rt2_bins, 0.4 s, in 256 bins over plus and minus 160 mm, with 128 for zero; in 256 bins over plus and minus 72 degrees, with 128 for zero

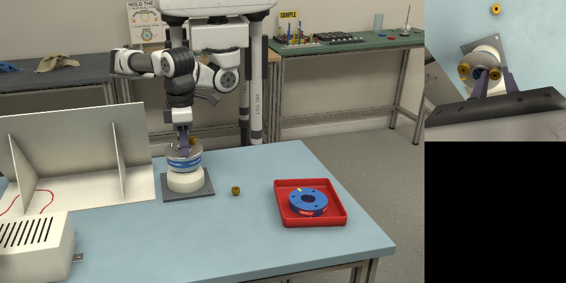R 688 -155 141, 0 0 -100, 100 1 0, 31. Base. Camera 1557 -156 588, -89 7 -45, 10 99 -4

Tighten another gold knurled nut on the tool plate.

0 128 128 128 129 128 213 182 128 128 128
